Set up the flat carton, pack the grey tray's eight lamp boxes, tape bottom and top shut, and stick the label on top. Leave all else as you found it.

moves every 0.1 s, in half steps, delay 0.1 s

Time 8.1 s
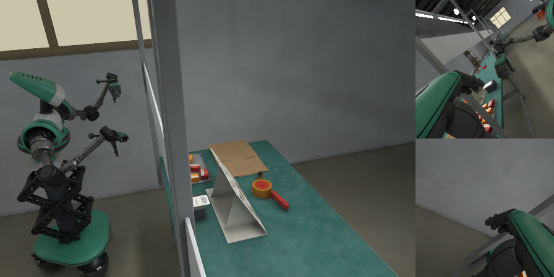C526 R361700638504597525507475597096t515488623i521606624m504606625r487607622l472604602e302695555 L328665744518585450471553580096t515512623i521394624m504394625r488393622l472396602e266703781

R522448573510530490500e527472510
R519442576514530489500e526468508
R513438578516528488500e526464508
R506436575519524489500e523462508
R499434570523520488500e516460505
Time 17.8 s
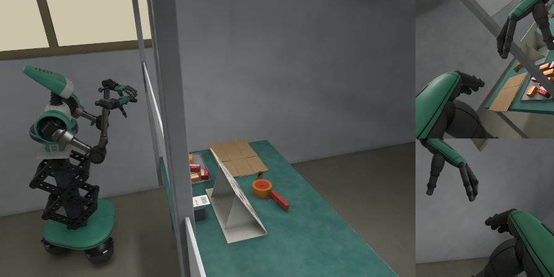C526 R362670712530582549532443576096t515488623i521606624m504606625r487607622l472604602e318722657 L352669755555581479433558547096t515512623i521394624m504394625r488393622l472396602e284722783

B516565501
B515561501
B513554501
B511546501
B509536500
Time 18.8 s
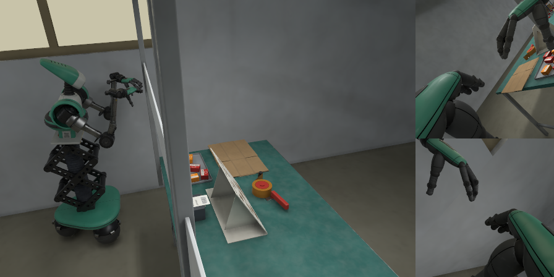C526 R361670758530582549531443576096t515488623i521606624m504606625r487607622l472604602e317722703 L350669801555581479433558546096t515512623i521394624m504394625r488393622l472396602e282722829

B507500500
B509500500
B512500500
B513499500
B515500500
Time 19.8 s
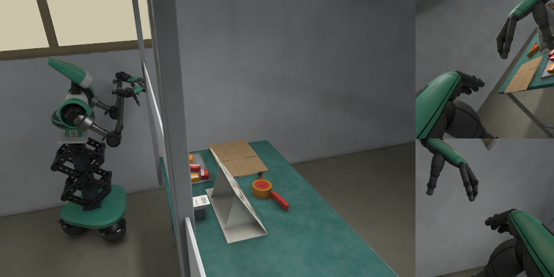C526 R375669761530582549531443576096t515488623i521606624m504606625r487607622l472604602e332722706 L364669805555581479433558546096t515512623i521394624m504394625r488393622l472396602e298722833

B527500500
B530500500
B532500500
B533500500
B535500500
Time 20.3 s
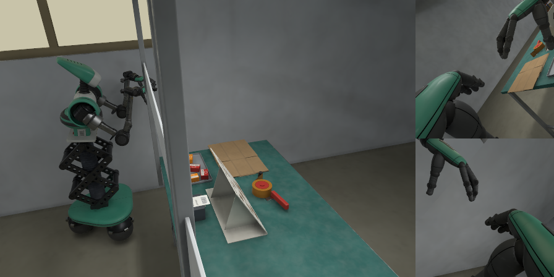C526 R390669765530582549531443576096t515488623i521606624m504606625r487607622l472604602e347722710 L379669808555581479433558546096t515512623i521394624m504394625r488393622l472396602e313722837

B537500499
B538500499
B539500500
B540500500
B541500499
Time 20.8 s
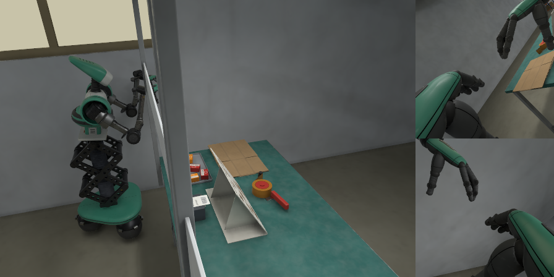C526 R408669770530582549532443576096t515488623i521606624m504606625r487607622l472604602e366722715 L398669813555581479433558546096t515512623i521394624m504394625r488393622l472396602e332722842

B542500499
B544500500
B544500500
B545500500
B545500499
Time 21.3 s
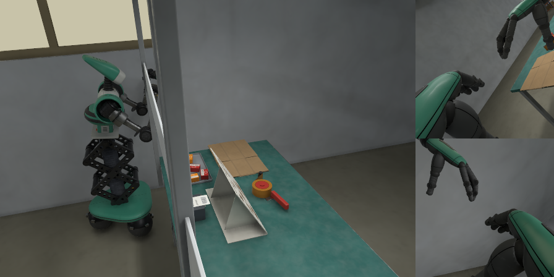C526 R430670775530582549532443576096t515488623i521606624m504606625r487607622l472604602e388722721 L419669819555581479433558547096t515512623i521394624m504394625r488393622l472396602e353722847

B546500499
B546501499
B547501500
B547500500
B546500500
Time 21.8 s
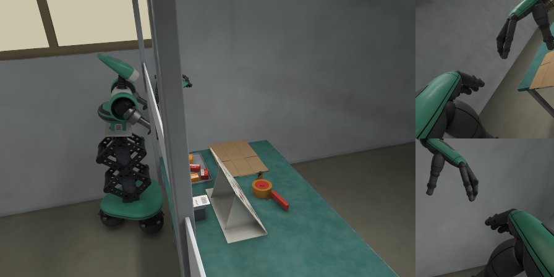C526 R453669782530582549532443576096t515488623i521606624m504606625r487607622l472604602e411722727 L442669825555581478433558547096t515512623i521394624m504394625r488393622l472396602e377722853

B546500499
B546500499
B546500500
B545500500
B545500499
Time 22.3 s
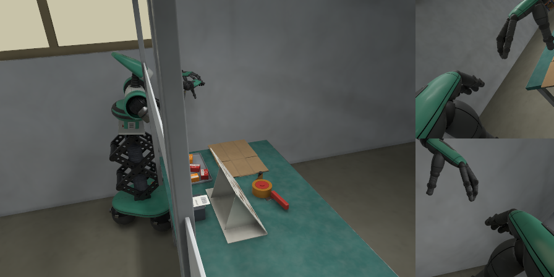C526 R476670787530582549532443576096t515488623i521606624m504606625r487607622l472604602e433722733 L465669830555581478433558547096t515512623i521394624m504394625r488393622l472396602e400722859

B544500499
B543500500
B542500500
B541500500
B540500499
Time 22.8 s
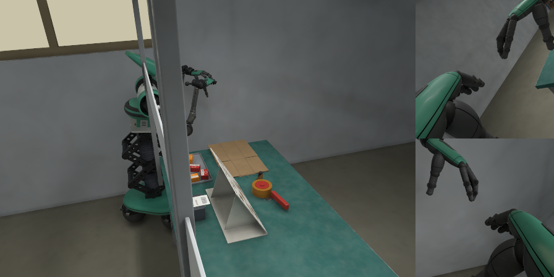C526 R495670792530582549532443576096t515488623i521606624m504606625r487607622l472604602e450722737 L485669835555581478433558547096t515512623i521394624m504394625r488393622l472396602e417722864

B539500499
B537500500
B536500500
B534500500
B533500499
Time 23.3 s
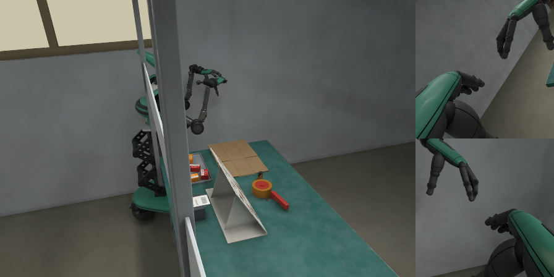C526 R516670797530582549532443576096t515488623i521606624m504606625r487607622l472604602e473722743 L506669840555581478433558547096t515512623i521394624m504394625r488393622l472396602e440722869

B531500500
B529500500
B527500500
B526500499
B524501500
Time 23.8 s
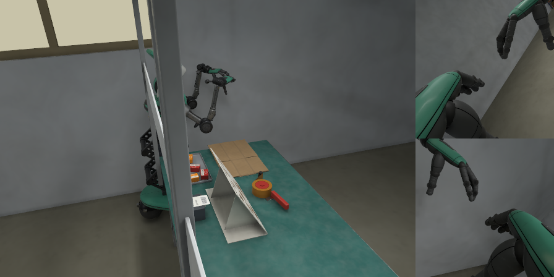C526 R530670801530582549532443576096t515488623i521606624m504606625r487607622l472604602e485722746 L520669844555581478433558547096t515512623i521394624m504394625r488393622l472396602e452722872

B521501500
B519500500
B517500499
B515500500
B513500500
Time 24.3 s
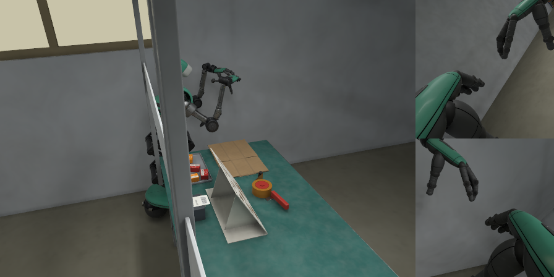C526 R540670803530582548532443576096t515488623i521606624m504606625r487607622l472604602e495722749 L530669847555581478433558547096t515512623i521394624m504394625r488393622l472396602e462722875

B511500500
B508500500
B505500500
B503500500
hold
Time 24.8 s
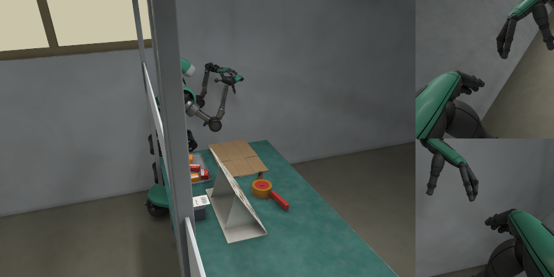C526 R545670805530582548532443576096t515488623i521606624m504606625r487607622l472604602e500722750 L535669848555581478433558547096t515512623i521394624m504394625r488393622l472396602e467722877

B502500500
B504500500
B506499500
B508499500
B510499500
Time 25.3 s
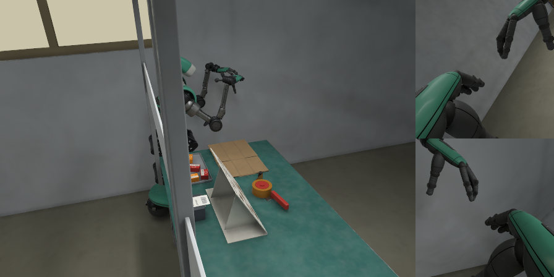C526 R547670805530582548532443576096t515488623i521606624m504606625r487607622l472604602e502722750 L537669848555581478433558547096t515512623i521394624m504394625r488393622l472396602e469722877

B512500499
B514499499
B517499500
B520499500
B522499500
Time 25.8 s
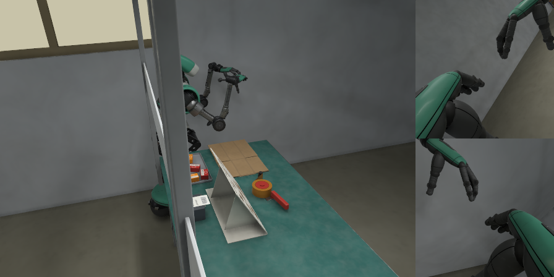C526 R554669806530582548532443576096t515488623i521606624m504606625r487607622l472604602e510722752 L544669849555581478433558547096t515512623i521394624m504394625r488393622l472396602e477722878

R501500502 B523499499
B525499500
B527499499
B529498500
B531498499
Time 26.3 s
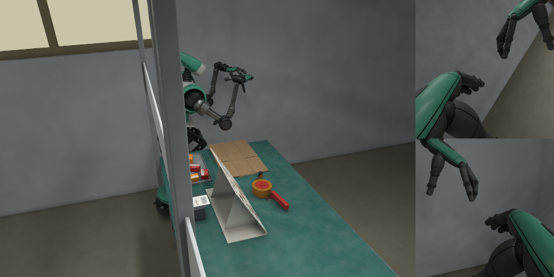C526 R566669808531582548533443576096t515488623i521606624m504606625r487607622l472604602e523722754 L556669852555581478434558547096t515512623i521394624m504394625r488393622l472396602e490722881

L502500499 B533498499
B534499499
B535499500
B537498500
B538498499
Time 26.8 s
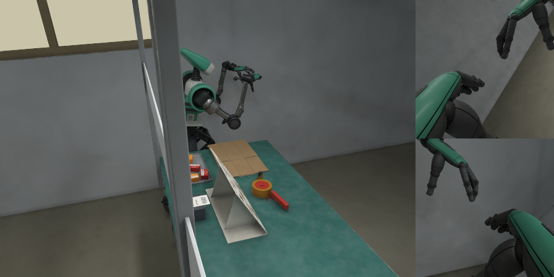C526 R584669812531582548533443576096t515488623i521606624m504606625r487607622l472604602e540722758 L574669855555581478434558547096t515512623i521394624m504394625r488393622l472396602e508722884

B540498499
B541498499
B542497499
B542498499
B544498499
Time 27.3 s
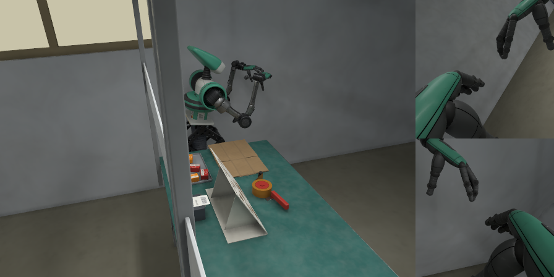C526 R604670815531582548533443575096t515488623i521606624m504606625r487607622l472604602e561722761 L595669858554581478434558548096t515512623i521394624m504394625r488393622l472396602e529722888

B545498499
B545497499
B545498499
B546498499
B546498499
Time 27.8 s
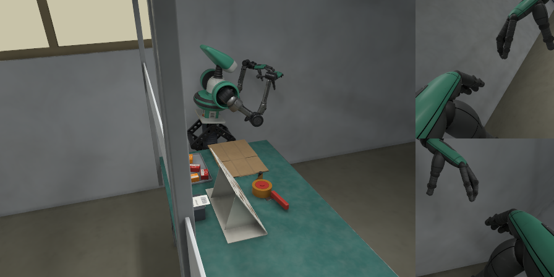C526 R625670819531582548533443575096t515488623i521606624m504606625r487607622l472604602e579722764 L615669862554581477434558548096t515512623i521394624m504394625r488393622l472396602e548722891

B546497500
B547497500
B547497499
B546498499
B545498499
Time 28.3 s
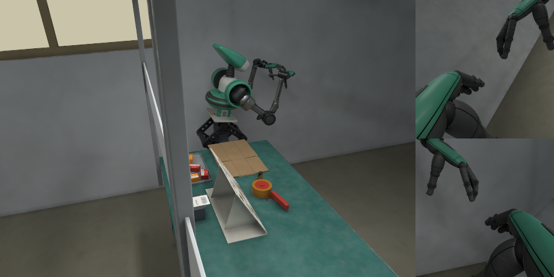C526 R651670823531582548534443575096t515488623i521606624m504606625r487607622l472604602e607722769 L641669866554581477434558548096t515512623i521394624m504394625r488393622l472396602e576722896

B546498499
B545498499
B544498499
B543497499
B543497499
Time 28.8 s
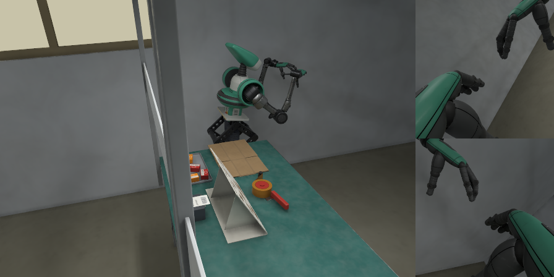C526 R674670827531582548534443575096t515488623i521606624m504606625r487607622l472604602e630722773 L664669870554581477434558548096t515512623i521394624m504394625r488393622l472396602e599722901

B542498499
B541498499
B540498500
B539498500
B537499499
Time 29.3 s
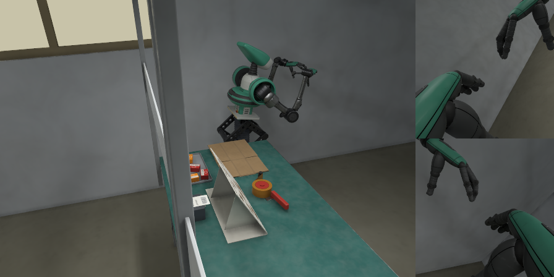C526 R694670830531582548534443575096t515488623i521606624m504606625r487607622l472604602e650722777 L685669874554581477434558548096t515512623i521394624m504394625r488393622l472396602e620722904

B535498499
B534498499
B533498500
B531499499
B528499499
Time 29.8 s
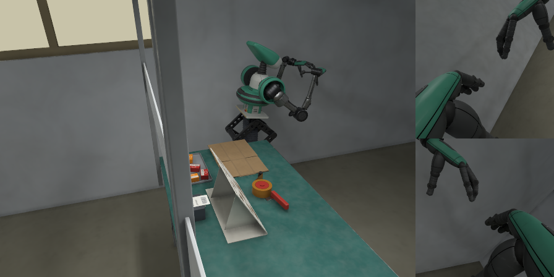C526 R712670833531582548534443575096t515488623i521606624m504606625r487607622l472604602e667722780 L703669876554581477434558549096t515512623i521394624m504394625r488393622l472396602e637722907

B527499499
B525499500
B523499500
B521499500
B519498500
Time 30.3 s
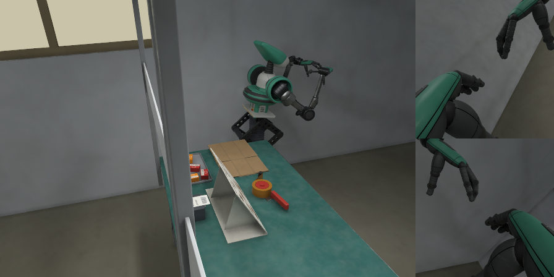C526 R725670835531582548534443575096t515488623i521606624m504606625r487607622l472604602e679722782 L716669879554581477434558549096t515512623i521394624m504394625r488393622l472396602e650722909

B517499500
B515499499
B513500499
B510499500
B508500500
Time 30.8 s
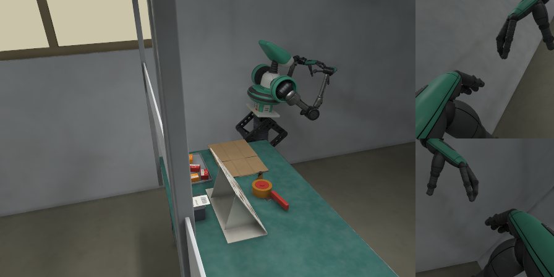C526 R732670836531582548534443575096t515488623i521606624m504606625r487607622l472604602e686722783 L723669880554581477435558549096t515512623i521394624m504394625r488393622l472396602e656722910

B506499500
hold
B501500499
B502501495
B505501489
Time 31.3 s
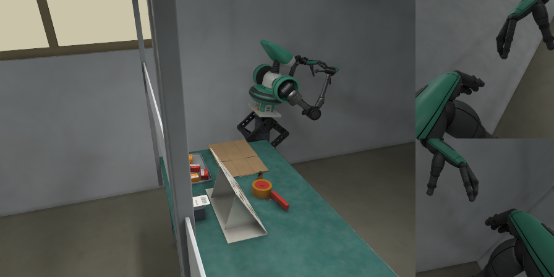C526 R735670836532582548535443575096t515488623i521606624m504606625r487607622l472604602e688722783 L726669880554581477435558549096t515512623i521394624m504394625r488393622l472396602e659722911

B509501482
B512501475
B516502468
B518502461
B522502454
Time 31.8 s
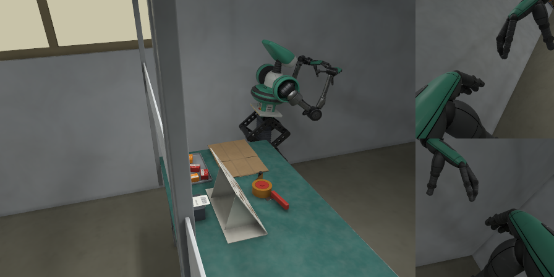C526 R740669828536582545541443572096t515488623i521606624m504606625r487607622l472604602e689722778 L735669872552581472439558554096t515512623i521394624m504394625r488393622l472396602e673722907

B524502448
B527503442
B530503436
B533503431
B535503427
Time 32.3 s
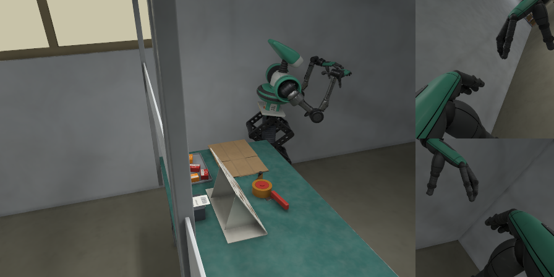C526 R750669805544582537554443562096t515488623i521606624m504606625r487607622l472604602e690722765 L754669849545581462451558565096t515512623i521394624m504394625r488393622l472396602e702722896

B536503423
B538503419
B539502416
B541502414
B541503413
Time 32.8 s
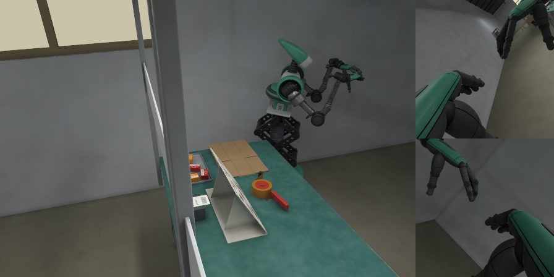C526 R755669771552582523570443544096t515488623i521606624m504606625r487607622l472604602e687722749 L772669812533581451472558577096t515512623i521394624m504394625r488393622l472396602e735722871

B542503411
B542503410
B542503411
B542503412
B542502412
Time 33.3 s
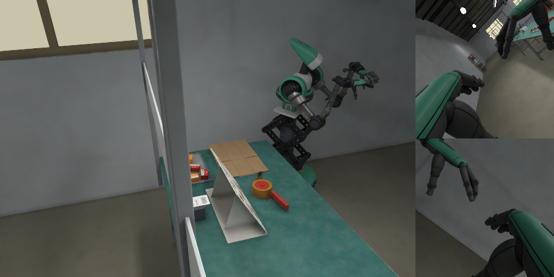C526 R750670732557582505580443520096t515488623i521606624m504606625r487607622l472604602e678722733 L778669766515581443497558582096t515512623i521394624m504394625r488393622l472396602e762722833

B540503414
B539503417
B538503420
B536502423
B534503427
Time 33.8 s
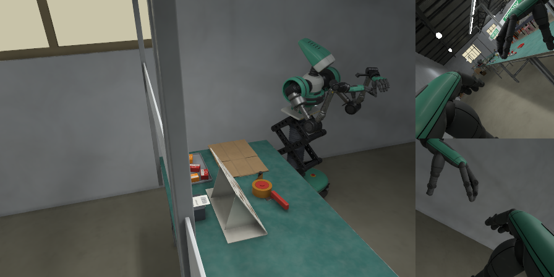C526 R736669702556582490582443498096t515488623i521606624m504606625r487607622l472604602e669722723 L772669727500581441519558579096t515512623i521394624m504394625r488393622l472396602e774722801

B532503432
B530503437
B527502443
B524502449
B521502455
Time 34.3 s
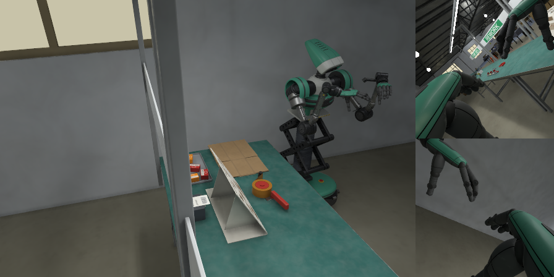C526 R716670677552582476579443477096t515488623i521606624m504606625r487607622l472604602e655722715 L757669693485581443539558572096t515512623i521394624m504394625r488393622l472396602e777722761

B518502461
B515502468
B512502475
B508501482
B505500490
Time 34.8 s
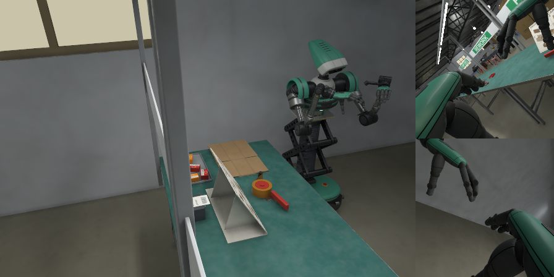C526 R704670668549582470576443468096t515488623i521606624m504606625r487607622l472604602e649722713 L747669678478581446547558567096t515512623i521394624m504394625r488393622l472396602e776722746

B502500496
B502501495
B503502489
B506503482
B508503475
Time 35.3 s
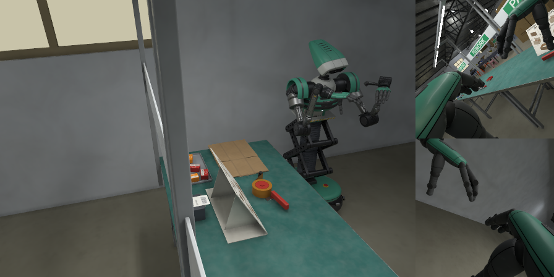C526 R701669667547582468575443465096t515488623i521606624m504606625r487607622l472604602e647722714 L744669676476581446549558565096t515512623i521394624m504394625r488393622l472396602e775722741

B511504468
B513505461
B516506455
B518506449
B519507443
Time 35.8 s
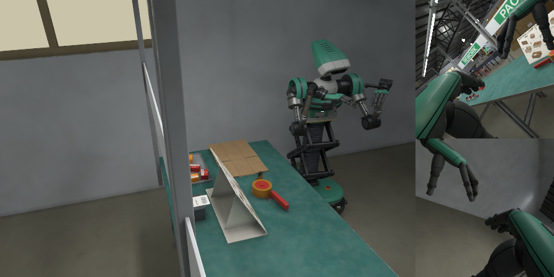C526 R689669662543582463570443457096t515488623i521606624m504606625r487607622l472604602e642722714 L734669666470581449556558559096t515512623i521394624m504394625r488393622l472396602e772722728

B521507438
B523508433
B525508428
B526509424
B528509421
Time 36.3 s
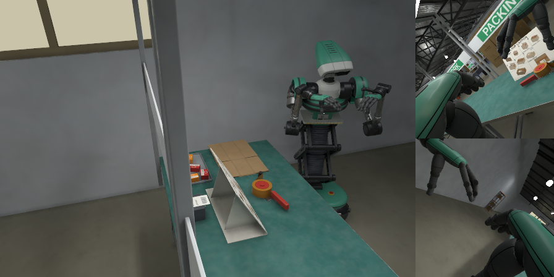C526 R663669656533582453557443441096t515488623i521606624m504606625r487607622l472604602e629722720 L706669649458581458569558543096t515512623i521394624m504394625r488393622l472396602e758722697

B528509418
B529509415
B530510413
B531510411
B531510410
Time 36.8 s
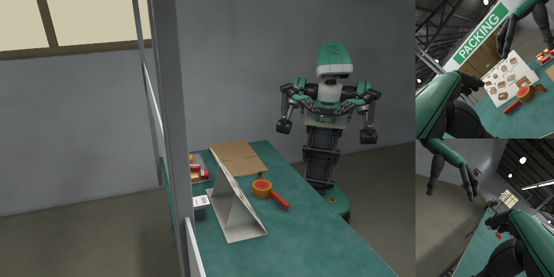C526 R631669658517582445537443426096t515488623i521606624m504606625r487607622l472604602e617722729 L670669638448581473579558520096t515512623i521394624m504394625r488393622l472396602e733722668

B531510410
B531510411
B531510411
B530510412
B529509414
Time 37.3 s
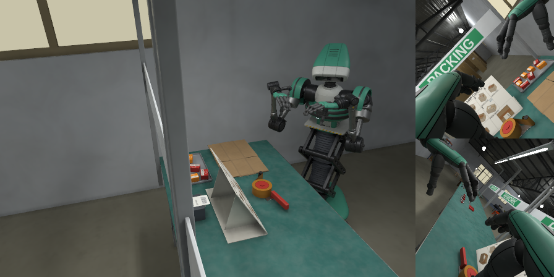C526 R599669671499582443512443418096t515488623i521606624m504606625r487607622l472604602e608722742 L630669639442581491581558494096t515512623i521394624m504394625r488393622l472396602e699722648

B528509417
B528509420
B527509424
B525508428
B523508432
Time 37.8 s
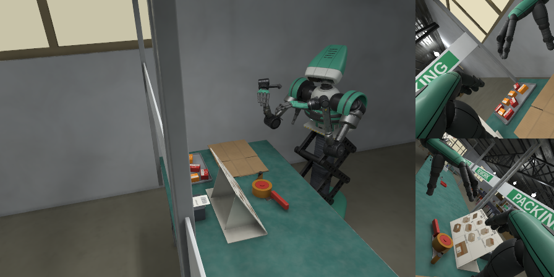C526 R574670690483582445488443419096t515488623i521606624m504606625r487607622l472604602e604722756 L595669651442581507576558471096t515512623i521394624m504394625r488393622l472396602e665722640

B522507437
B520507442
B518506448
B515506454
B513505460
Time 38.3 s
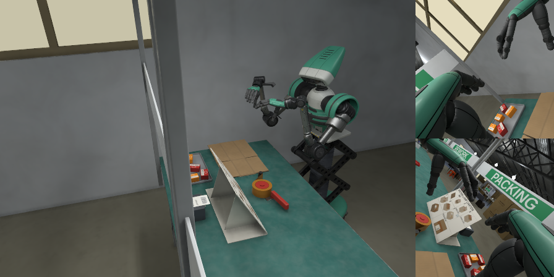C526 R561670709472582450471443423096t515488623i521606624m504606625r487607622l472604602e604722766 L573669666445581520569558456096t515512623i521394624m504394625r488393622l472396602e640722640

B511505466
B510504473
B507503480
B504501487
hold
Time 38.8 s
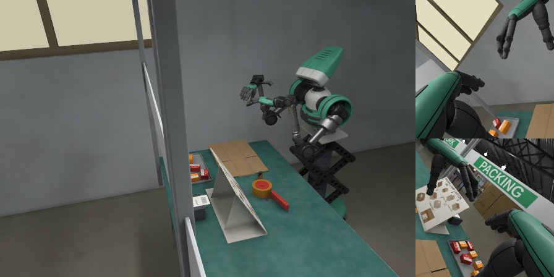C526 R556670718467582453463443426096t515488623i521606624m504606625r487607622l472604602e604722770 L563669675447581525564558449096t515512623i521394624m504394625r488393622l472396602e629722642

hold
hold
hold
hold
hold
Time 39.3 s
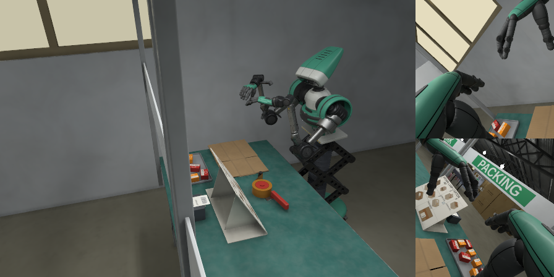C526 R556669719467582454463443426096t515488623i521606624m504606625r487607622l472604602e604722771 L563669675447581525563558449096t515512623i521394624m504394625r488393622l472396602e629722642

hold
hold
Lt514491502i501494498m500497500
Lt545464498i502482491m500486497r499494498l499499499
Lt560434481i504473484m500477494r498484493l497496498
Lt542413461i505469477m500465485r496469483l492489492
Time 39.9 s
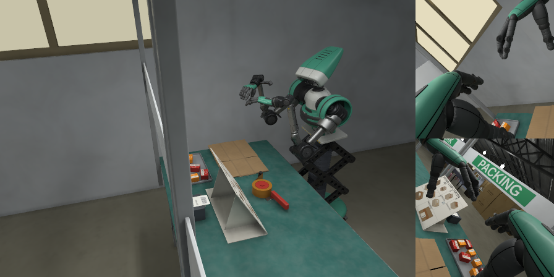C526 R556670719467582454463443426096t515488623i521606624m504606625r487607622l472604602e604722771 L563669675447581525564558449087t558482622i523379617m504381623r487387619l471396603e629722642

Lt503417453i503480483m500471483r496475485l489481483
Lt480445467m500478484r497480484l492487488
Li501497496m500489490r498490490l496493492
Li501497496l498497496
R500504503 L500504497499500498500t494497499
